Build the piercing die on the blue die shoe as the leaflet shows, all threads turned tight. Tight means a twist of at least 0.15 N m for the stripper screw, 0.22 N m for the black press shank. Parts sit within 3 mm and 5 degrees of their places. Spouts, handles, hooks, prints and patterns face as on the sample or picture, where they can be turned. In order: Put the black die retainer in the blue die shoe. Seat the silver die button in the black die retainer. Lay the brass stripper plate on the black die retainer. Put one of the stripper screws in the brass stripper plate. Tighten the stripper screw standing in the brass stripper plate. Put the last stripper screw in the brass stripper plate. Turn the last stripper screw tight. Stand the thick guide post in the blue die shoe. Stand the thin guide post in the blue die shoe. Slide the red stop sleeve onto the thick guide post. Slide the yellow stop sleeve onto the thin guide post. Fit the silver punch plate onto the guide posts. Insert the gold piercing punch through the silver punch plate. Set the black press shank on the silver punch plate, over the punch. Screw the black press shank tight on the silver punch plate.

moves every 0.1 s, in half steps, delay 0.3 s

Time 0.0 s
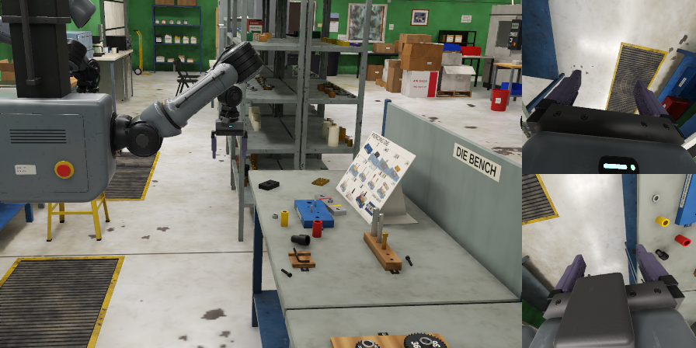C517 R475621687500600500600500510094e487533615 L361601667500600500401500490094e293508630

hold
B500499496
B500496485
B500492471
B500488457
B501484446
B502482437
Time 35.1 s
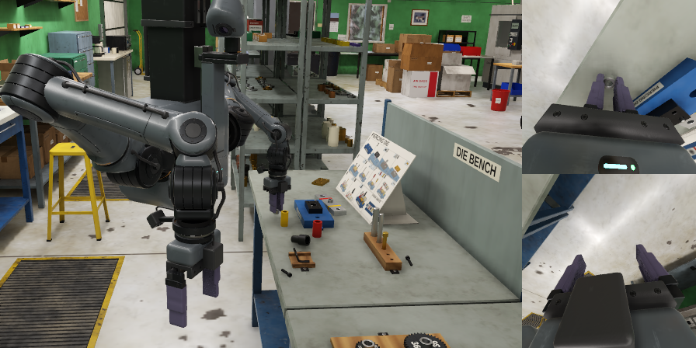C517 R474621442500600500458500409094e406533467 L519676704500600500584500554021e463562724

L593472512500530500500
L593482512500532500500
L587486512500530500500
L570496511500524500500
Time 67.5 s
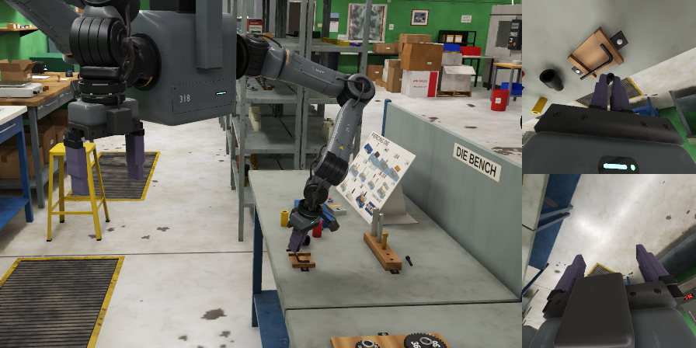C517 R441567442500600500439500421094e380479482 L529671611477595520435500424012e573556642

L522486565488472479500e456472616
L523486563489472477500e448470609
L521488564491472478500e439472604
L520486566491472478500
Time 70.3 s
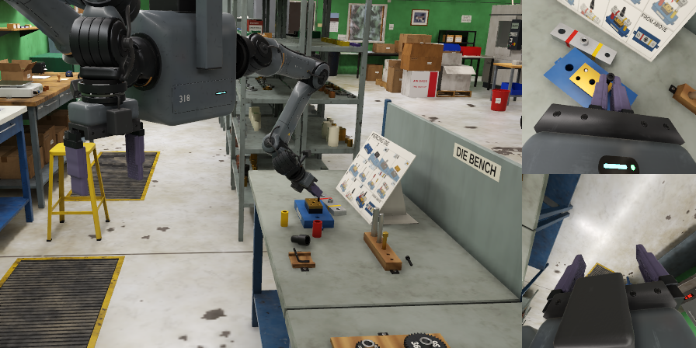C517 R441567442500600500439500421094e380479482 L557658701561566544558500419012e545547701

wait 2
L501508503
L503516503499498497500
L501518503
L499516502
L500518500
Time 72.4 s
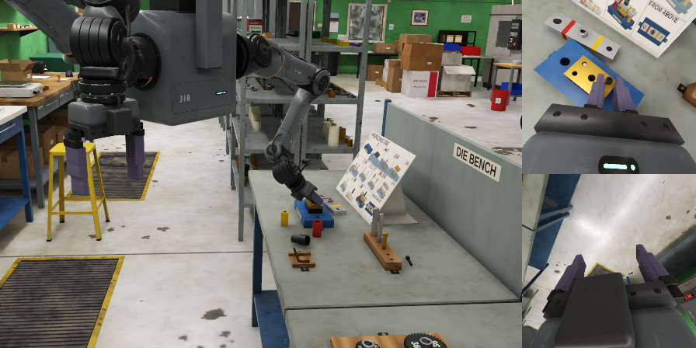C517 R441567442500600500439500421094e380479482 L557666702562565544559499419026e546552699

hold
L500500500497500503500
L501500498496498507500
L502500501492494512500
L504500501486492516500
L503496503482490521500
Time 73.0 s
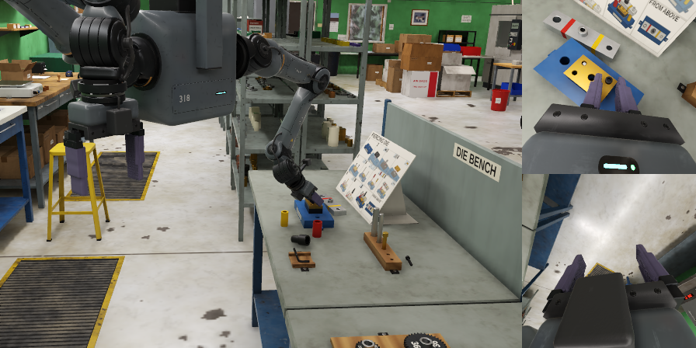C517 R441567442500600500439500421094e380479482 L557666701561567543559499419027e546551700

L501496503481488525500
L501496503480486527500
L499498502478486526500
L499496504479486525500
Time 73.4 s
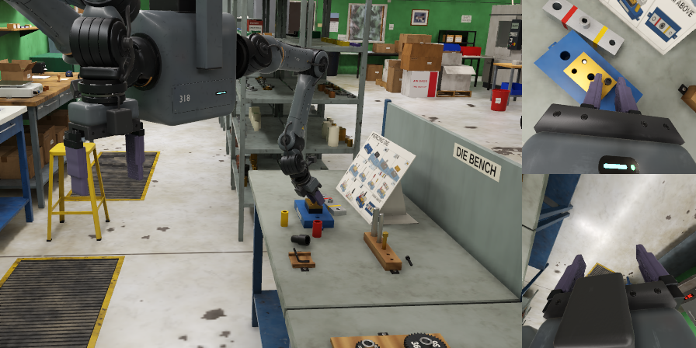C517 R441567442500600500439500421094e380479482 L558666702549578539564498423027e544539704

L501496504479488525500
L503498503477488524500
L501500503476488521500
L500504500476486521500
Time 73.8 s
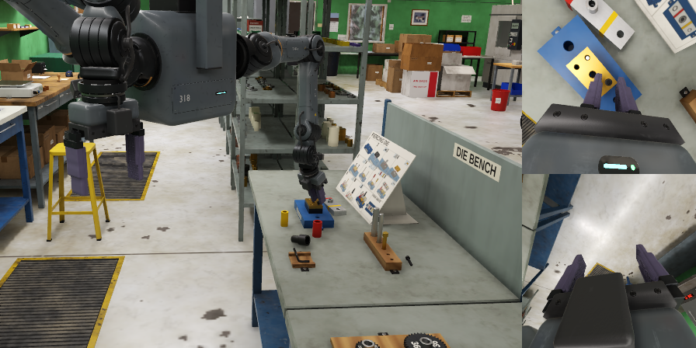C517 R441567442500600500439500421094e380479482 L558665702529591529572499431027e541528707

L498508499476488521500
L499510497477490518500
L497508497480490514500
L497506497485492512500
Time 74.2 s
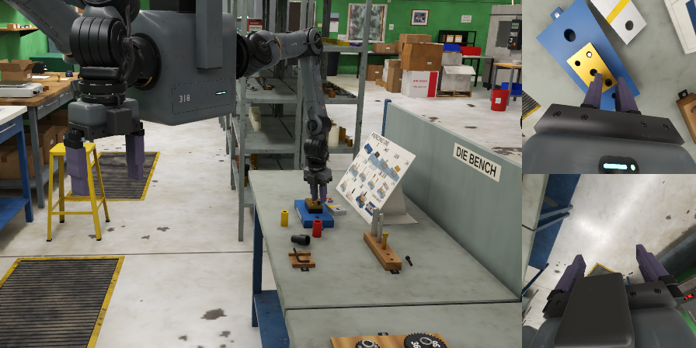C517 R441567442500600500439500421094e380479482 L558666702511598514579500438027e539523708

L499504497491496508500
hold
hold
hold
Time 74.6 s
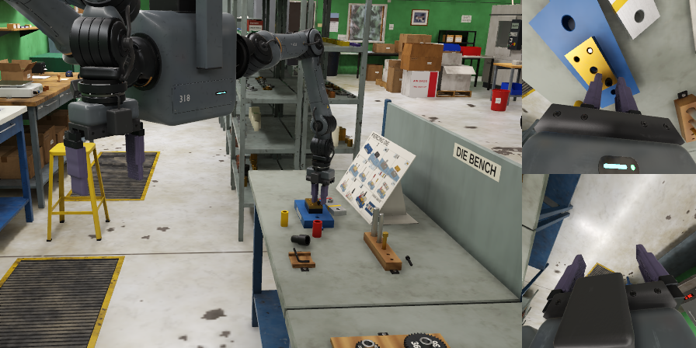C517 R441567442500600500439500421094e380479482 L558667702500600501582500443027e539524708

L499502502500458500500
L499502502500416500500
L500500500500402500500
L501500498500402500500
L500500500500402500500
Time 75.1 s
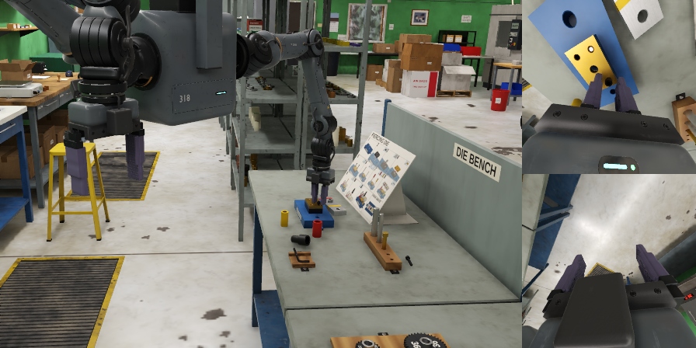C517 R441567442500600500439500421094e380479482 L558667702500600500589500454027e540524708

L499500502500402500500
L499500502500400500500
L500500500500400500500
L501500498500402500500
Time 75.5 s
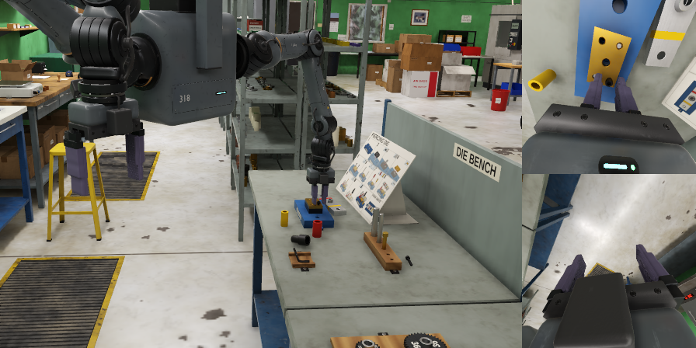C517 R441567442500600500439500421094e380479482 L558668702500600500594500535027e539525708

L500500500500402500500
L500500500500400500500
L500500500500400500500
L500500500500402500500e494504504
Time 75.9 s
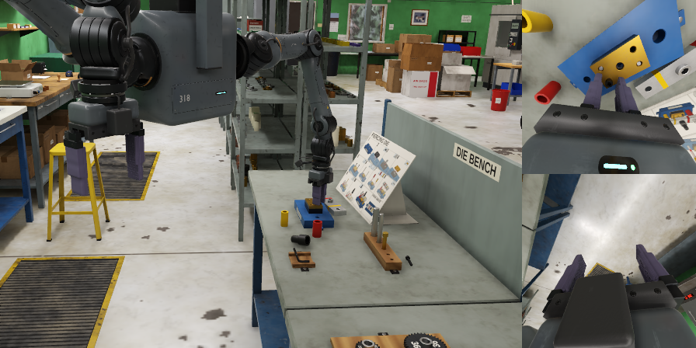C517 R441567442500600500439500421094e380479482 L558668702500600500553500585027e539525708

L500500500500408500500
L500500500500442500500
hold
hold
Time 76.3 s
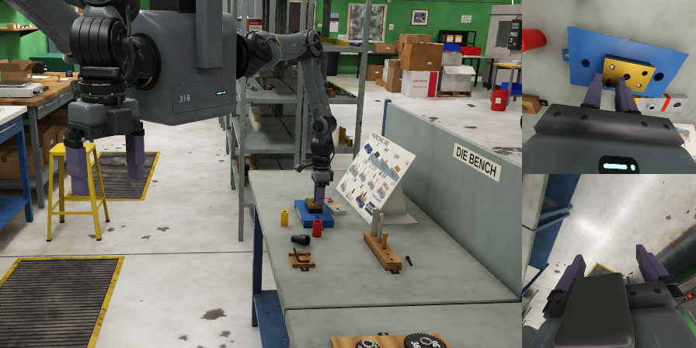C517 R441567442500600500439500421094e380479482 L558668702500600500472500596027e538525709

L500500500500500500473
hold
hold
hold
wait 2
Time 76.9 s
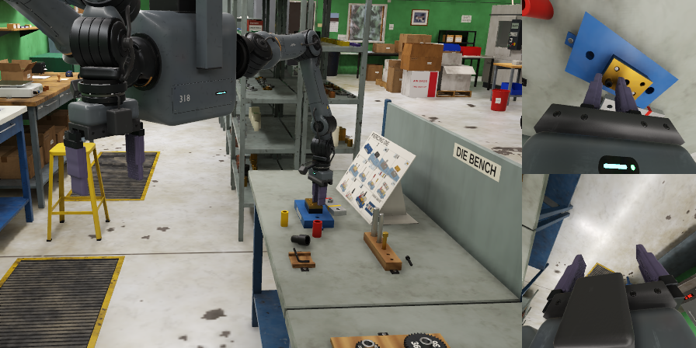C517 R441567442500600500439500421094e380479482 L558668702500600500456500590027e538525709

hold
hold
L500500500500508500500
L500500500500546500500
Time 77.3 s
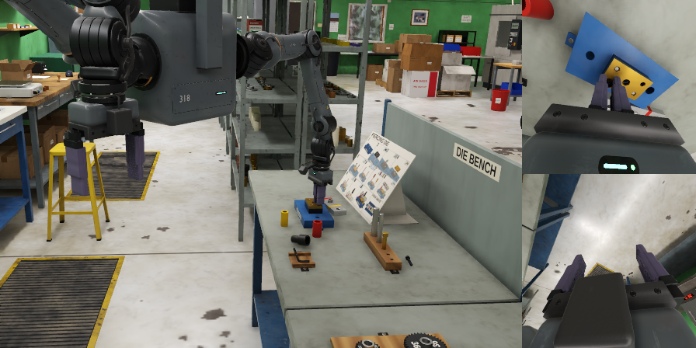C517 R441567442500600500439500421094e380479482 L558668702500600500456500590012e538525709

L500500500500586500500
L500500500500606500500
L500500500500610500500
L500500500500608500500
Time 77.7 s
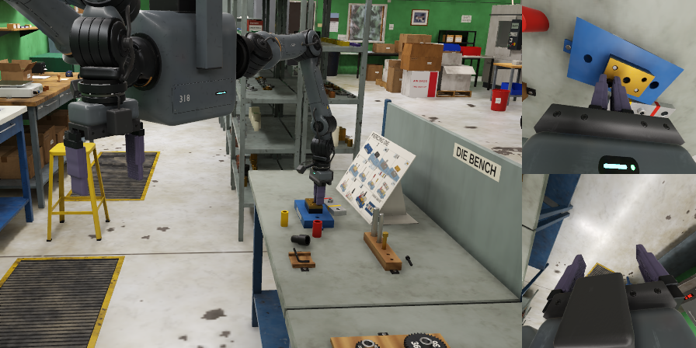C517 R441567442500600500439500421094e380479482 L558668702500600500478500598012e538525709

L500500500500608500500
L500500500500610500500e500500500
L500500500500610500500
L500500500500610500500
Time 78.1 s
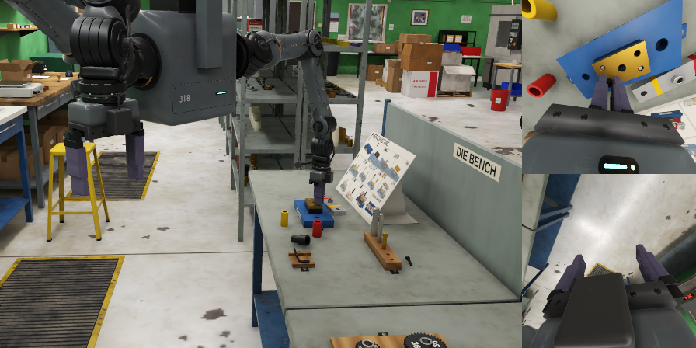C517 R441567442500600500439500421094e380479482 L558668702500600500557500582012e539525708

L500500500500608500500
L500500500500608500500
L500500500500610500500
L500500500500610500500
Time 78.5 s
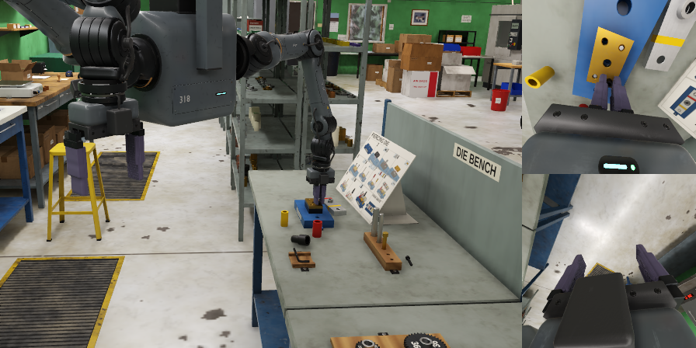C517 R441567442500600500439500421094e380479482 L558668702500600500600500504012e540525708

L500500500500608500500
L500500500500608500500e497502503
L498500499500610500500
L498500499500610500500
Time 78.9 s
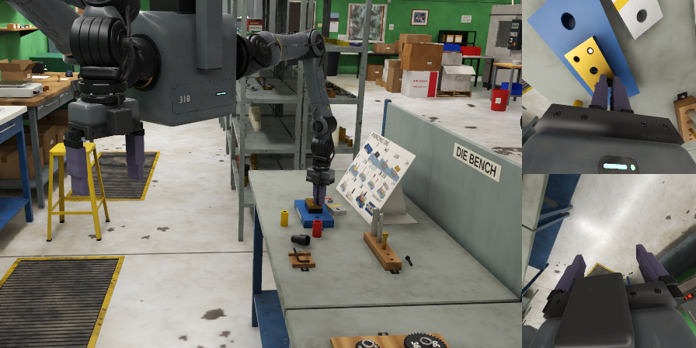C517 R441567442500600500439500421094e380479482 L558668702500600500571500429012e541524707

L498500499500610500500
L498500499500608500500
L497500501500610500500
L499500502500610500500
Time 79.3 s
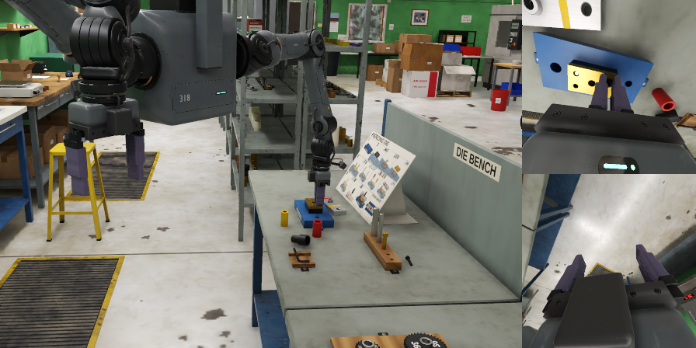C517 R441567442500600500439500421094e380479482 L558668702500600500506500400012e541524707

L499500502500610500500
L499500502500608500500
L499500502500608500500
L499500502500610500500
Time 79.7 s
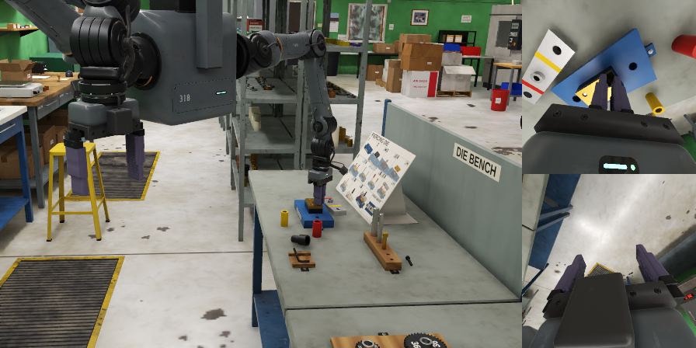C517 R441567442500600500439500421094e380479482 L558668702500600500423500436012e542524706

L499500502500602500510
L499500502500562500500
L499500502500522500500
hold
